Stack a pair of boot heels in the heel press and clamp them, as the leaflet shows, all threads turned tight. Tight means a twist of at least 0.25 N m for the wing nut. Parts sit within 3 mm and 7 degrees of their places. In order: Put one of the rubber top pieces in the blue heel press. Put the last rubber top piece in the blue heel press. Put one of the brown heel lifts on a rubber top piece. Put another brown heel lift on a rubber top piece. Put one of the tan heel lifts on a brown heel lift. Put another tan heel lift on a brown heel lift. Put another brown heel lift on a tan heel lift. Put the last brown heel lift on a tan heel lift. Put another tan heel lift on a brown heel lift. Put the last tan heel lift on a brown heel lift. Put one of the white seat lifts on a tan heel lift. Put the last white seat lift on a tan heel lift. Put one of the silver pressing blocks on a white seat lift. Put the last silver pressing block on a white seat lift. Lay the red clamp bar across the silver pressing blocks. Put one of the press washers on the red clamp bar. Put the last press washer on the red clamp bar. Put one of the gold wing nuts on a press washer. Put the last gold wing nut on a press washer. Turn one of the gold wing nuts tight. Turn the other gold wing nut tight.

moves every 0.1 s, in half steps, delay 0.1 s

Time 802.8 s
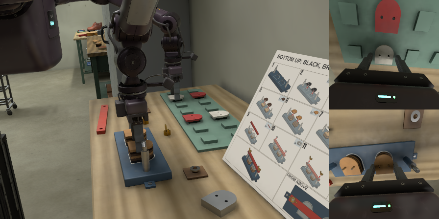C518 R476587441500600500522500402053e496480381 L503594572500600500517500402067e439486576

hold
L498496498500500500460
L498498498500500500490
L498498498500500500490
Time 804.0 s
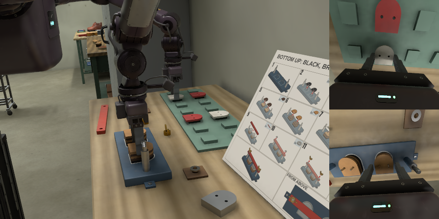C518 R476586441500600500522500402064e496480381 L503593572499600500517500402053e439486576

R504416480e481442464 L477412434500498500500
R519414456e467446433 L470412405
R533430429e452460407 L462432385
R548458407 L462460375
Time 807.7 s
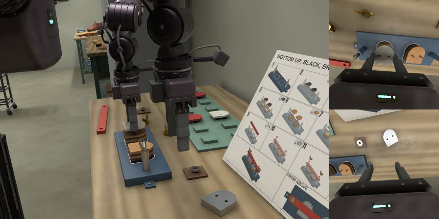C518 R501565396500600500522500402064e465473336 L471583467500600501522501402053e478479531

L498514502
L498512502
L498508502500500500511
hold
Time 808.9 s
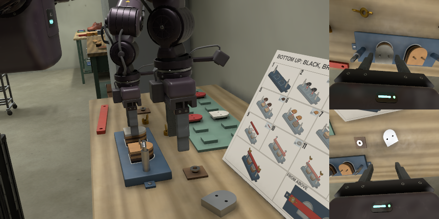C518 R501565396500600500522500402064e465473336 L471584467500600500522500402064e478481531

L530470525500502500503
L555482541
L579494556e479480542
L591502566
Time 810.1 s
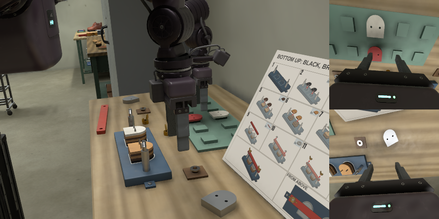C518 R501565396500600500522500402064e465473336 L524583504499600500518500402067e472476543

L565506547500502498500
L539504531e512524478
L518502516e506524492
hold
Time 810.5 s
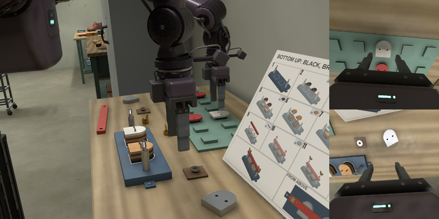C518 R501565396500600500522500402064e465473336 L537585513499600500517500402067e475480538

hold
hold
hold
hold
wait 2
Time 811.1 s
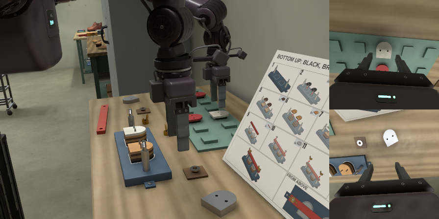C518 R501565396500600500522500402064e465473336 L537585513500600500517500402067e475481538

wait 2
L496508500
L496518502
L498528502
L498532502
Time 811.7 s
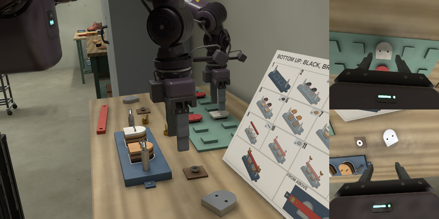C518 R500565396500600500522500402064e465473336 L537588513500600500517500402067e475483538

L498528502
L496520502500500498460
L496512502500500498460
L496506502500500500460
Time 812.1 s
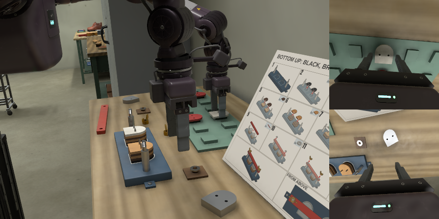C518 R501565396500600500522500402064e465473336 L537594513500600500517500402067e476486537

hold
L496500500500500500460
L496500500500500500490
L496500502500500500490
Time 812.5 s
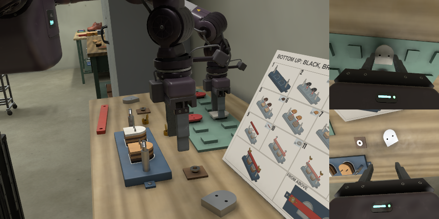C518 R501565396500600500522500402064e465473336 L537594513500600500517500402053e476487537

L498500502500500500490
hold
hold
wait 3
L494484498
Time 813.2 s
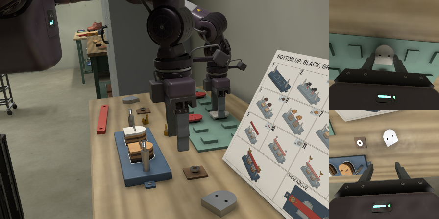C518 R500565396500600500522500402064e465473336 L538594513500600500517500402053e476487536

L488466492
L473438473
L453420449500498500500
L433436427
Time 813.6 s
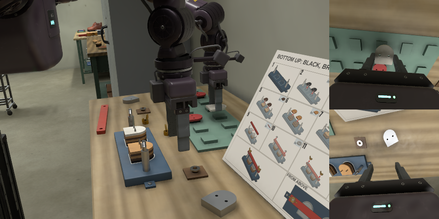C518 R501565396500600500522500402064e465473336 L534585508500600500518500402053e475482539

L420466410
L416488404500498502500e506492484
L414498402
L416500402500498500500
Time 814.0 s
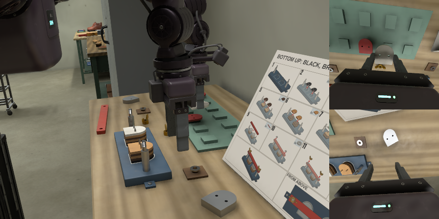C518 R500565396500600500522500402064e465473336 L516578488500600501519500402053e473476541

L414500404
L414500404
L414498402498498500500
L414498404e519510430
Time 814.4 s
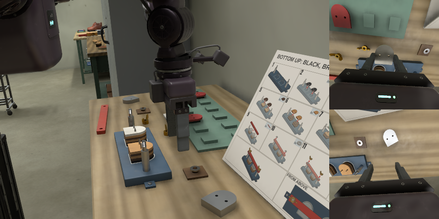C518 R500565396500600500522500402064e465473336 L498578466500600500520500402053e477479532

L416500404e518498418
L424500414e512488416
L435500429500498500500e506494424
L457498455
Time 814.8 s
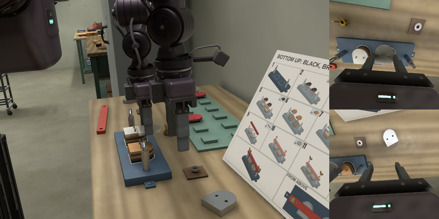C518 R500565396500600500522500402064e465473336 L480578446501600500521500402053e481478515

R498496504 L478498480
L490498496
hold
hold
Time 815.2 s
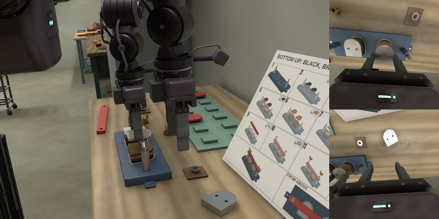C518 R501565396500600500522500402064e465473337 L476578441500600500522500402053e481479508

L498500500
hold
L498506500
L500512502
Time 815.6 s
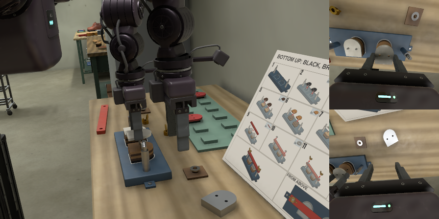C518 R500565396500600500522500402064e465473336 L476578441500600500522500402053e481479508

L500514502
L500514502
L498514502
L498514502
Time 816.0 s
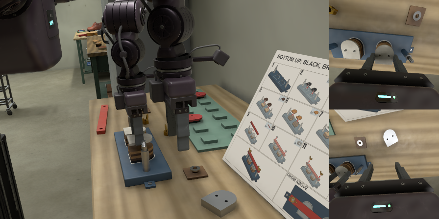C518 R501565396500600500522500402064e465473336 L477582441500600500522500402053e481481507

L498514502
L496512502
L498510502
L498508502500500500511
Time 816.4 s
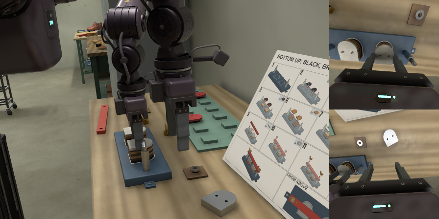C518 R501565396500600500522500402064e465473336 L476585441500600500522500402053e481483507

hold
L498500500
hold
L498500502
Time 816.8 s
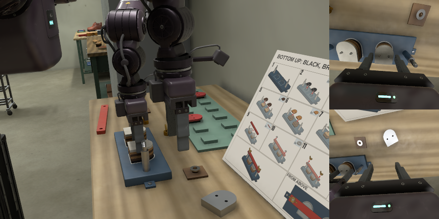C518 R500565396500600500522500402064e465473336 L476586441500600500522500402064e481484506

hold
R498498500 L498496502
R504498498 L498486502
R512498492500496500506 L498470506500496500500
R534498477500490500500 L502446524500484500500
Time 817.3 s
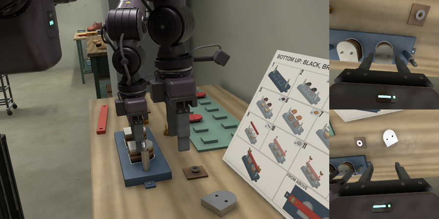C518 R501565396500600500522500402064e465473336 L476585441500600500522500402064e481483507

R561502461500484500500e506494506 L505430548500468500506e495454556
R581510450500478500500e516492512 L508446578500446500500e486450578
R591516444500474498500e524496518 L512472602500428500500e478458594
R587520448500476498500 L514488616500418500500e470478605
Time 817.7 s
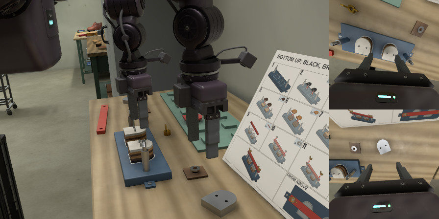C518 R514566387499600500533501406070e466472337 L478573451500600500546500411068e480474519

R571520455498482498500 L516496618500416502500
R543514471498488498500 L514500620500414502500
R520508486500494498500 L514498620500414500500
L514498620500414500500e436510595
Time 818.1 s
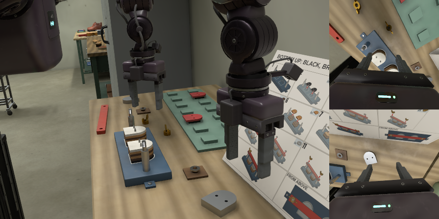C518 R530571378500600500547500412070e471472341 L482571477500600500590500457070e471473544

Re506506502 L514500620502414500500e430506587
L516500620502414500500e426506577
L516500620500414500500
L516498620500416500500
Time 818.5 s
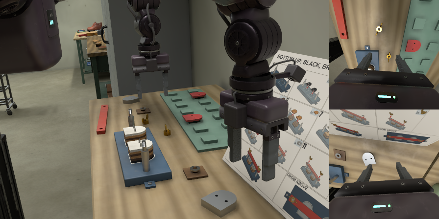C518 R531571377500600500547500412070e471473341 L486571504500600500597500523070e454475565

L516500622502416500500
L516500620502414500500
L516498618500414500500
L516498620500414500500e454508519
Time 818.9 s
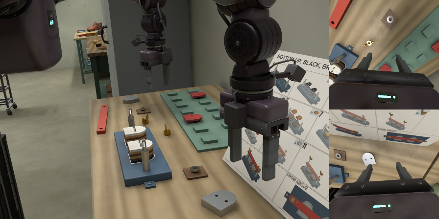C518 R531571377500600500547500412070e471473341 L490571531500600500562500578070e437479577

L516500618502414500500e462504515
L516498618502416500500e474506509
L516498616500418500500e484508506
L514498602500426500500e496506502
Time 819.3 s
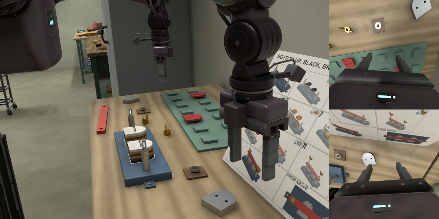C518 R531571377500600500547500412070e472473341 L494571558500600500500500600070e427481580

L510500582502440500500e502502500
L507498552502460498500e506500498
L504496524502482498500
L500498508502494500500
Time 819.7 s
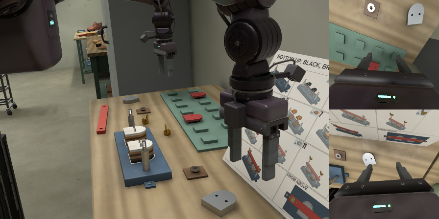C518 R531571377500600500547500412070e472473341 L496572576500600499455501589070e425481581

hold
L498498498500500500500
hold
hold
hold
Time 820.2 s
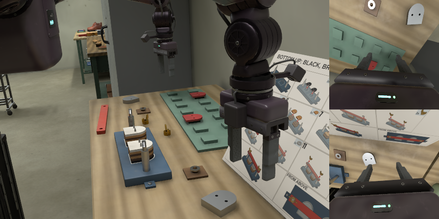C518 R531571377500600500547500412070e471473341 L497571578500600500452500588070e426481581

R498498498 L498498496
R498500496
hold
hold
hold
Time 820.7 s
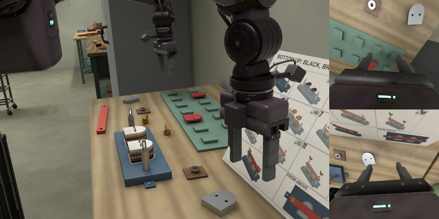C518 R531571377500600500547500412070e471473341 L497571577500600500452500588070e426481581

B496500504
B483500516
B468499530
B458499539
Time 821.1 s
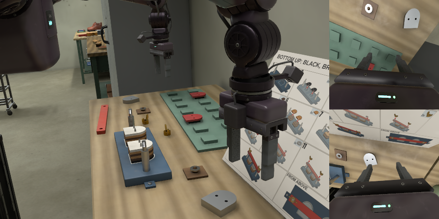C518 R530572380499600500550500414070e470473342 L489572579499600500449499586070e420481581

B457499540
B465499532
B481500518
hold
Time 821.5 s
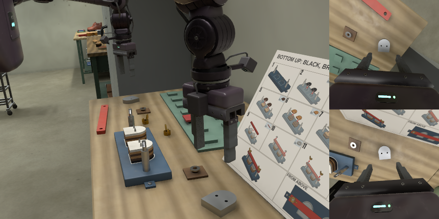C518 R516570392501600500559499419070e465473347 L454570585501600500440501580070e387481579

L518504499
hold
R492494499
hold
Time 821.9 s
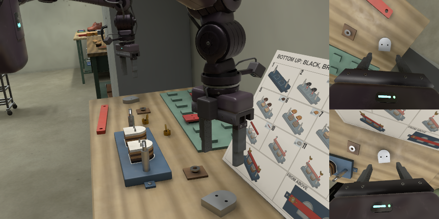C518 R521572392499600500559500420070e466473349 L458572586499600500440500580070e387481579

hold
hold
hold
hold
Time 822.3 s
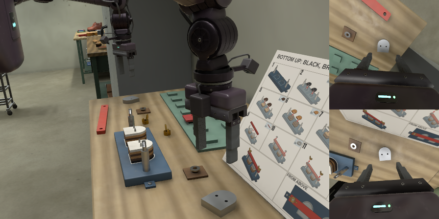C518 R518571392500600500559500420070e465473348 L456571585500600500440500580070e386481579

R498502500 L498502498
R496516497 L496514497
R496532497e511528506 L496532499
R500546498 L500546500
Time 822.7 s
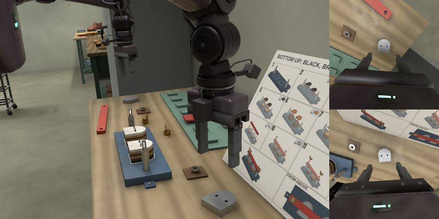C518 R519574392500600500559500420070e465474348 L456574585500600500440500580070e386482579

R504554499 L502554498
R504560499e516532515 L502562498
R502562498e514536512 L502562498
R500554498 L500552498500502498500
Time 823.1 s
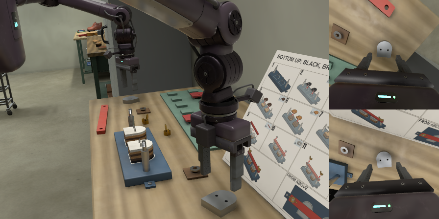C518 R520587392500600500559500420070e468481350 L457587585499600500440500580070e390485579

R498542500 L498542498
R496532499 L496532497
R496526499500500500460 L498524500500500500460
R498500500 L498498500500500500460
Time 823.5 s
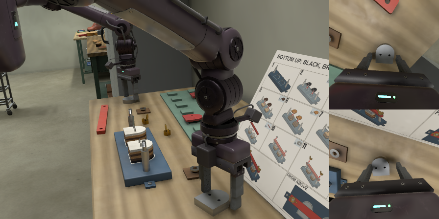C518 R520594392500600500560500420070e470486352 L457596585500600500441500581070e393488578

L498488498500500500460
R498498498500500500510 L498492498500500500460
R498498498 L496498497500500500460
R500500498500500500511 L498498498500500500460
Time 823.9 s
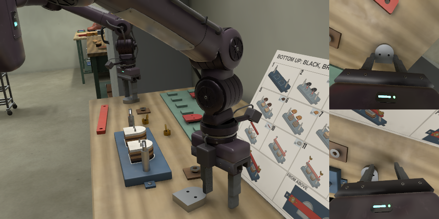C518 R519595392500600500559500420052e470486352 L457595585500600500441500581053e393488578

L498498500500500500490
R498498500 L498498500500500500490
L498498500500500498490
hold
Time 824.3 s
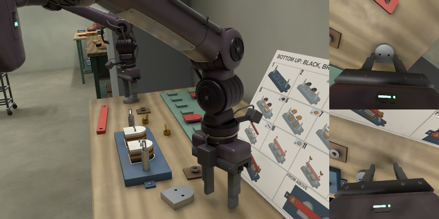C518 R520595392499600500560501420061e470486353 L457595585500600500441500581053e393488578

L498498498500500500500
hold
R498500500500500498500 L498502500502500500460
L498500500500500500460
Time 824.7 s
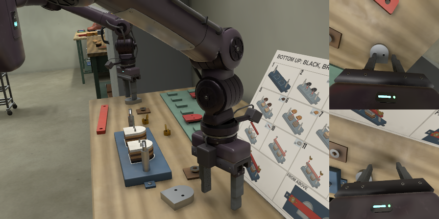C518 R520595392500600500560500420070e470486353 L458595585500600500441500581036e393488578

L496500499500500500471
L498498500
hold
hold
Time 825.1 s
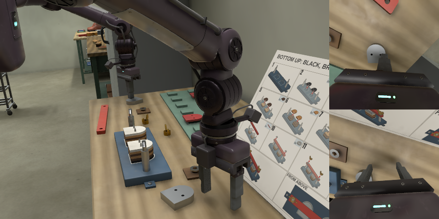C518 R520595392500600500560500420070e470486352 L457595585500600500441500581000e393488578

hold
hold
R498482500 L498480498
R496468499 L498462498
R492466501 L503464492500498500500
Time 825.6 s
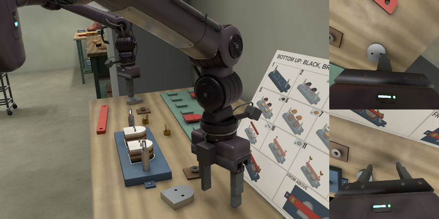C518 R520593392500600500560500420070e469485352 L458592585500600500441500581000e392488578

R483470503500502500500 L509476485500496500540
R460482512500506500500 L514486478500494500540
R436494520500508502500 L518494475500492500540
R421500524500510502500 L511498484500494500540
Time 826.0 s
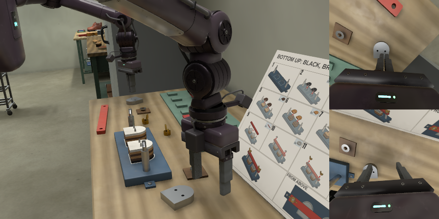C518 R513588394500600500557500418070e467483348 L460588582500600500438500578010e392486578

R421500525500510500500 L501500494500498500540
R440498519500506500500 L496500499500500500538
R466498509500504500500
R488500502 L498498500
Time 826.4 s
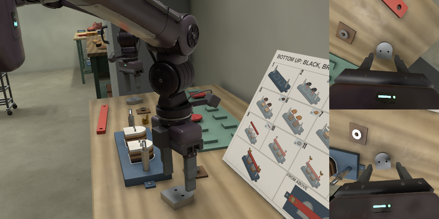C518 R499588399500600500552500415070e463484344 L461588580500600500437500577068e394487578

hold
hold
hold
R496510499 L498508500
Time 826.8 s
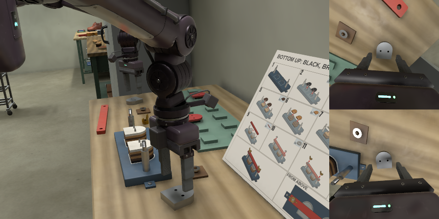C518 R499588399500600500552500414070e462485344 L461588580500600500437500577070e394487578

R496522499 L498520500
R498530500 L498532498
R500534500e517508517 L498534498
R500532500e515504517 L498530500
